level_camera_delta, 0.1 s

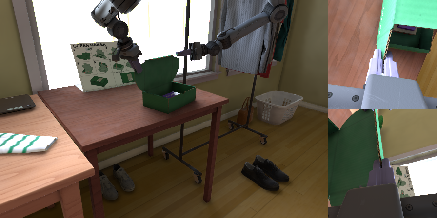R 84 188 1206, -92 10 -38, -16 -98 14, 2. L -116 235 1028, 33 87 37, 78 -3 -63, 6. Base. Camera 429, 1 39 92, 100 -1 0

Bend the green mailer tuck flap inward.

R500506500511501512498 L500500500500500499494 B500500500
